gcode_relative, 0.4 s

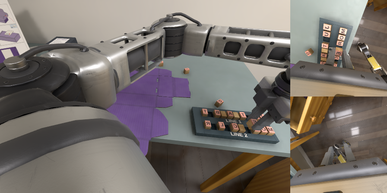R 271 -370 113, 0 0 -100, -68 -74 0, 34. L 468 55 64, 0 0 -100, -68 -73 0, 21. Base. Head 54 46. Camera 87 65 387, 41 57 -72, 81 -58 0

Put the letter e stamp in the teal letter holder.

T2 G91 G1 X1.1 Y0.1 Z-8.4 A0.0 B0.0 C0.5 S0.0
